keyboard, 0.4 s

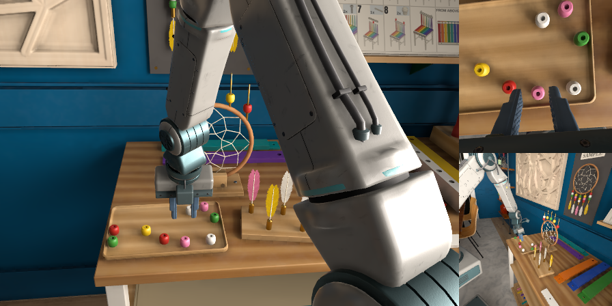R -74 497 645, -4 97 25, 99 0 14, 30. Base. Camera 590, 2 48 88, 100 -5 0

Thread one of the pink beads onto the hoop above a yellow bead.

> d2 f32 s8
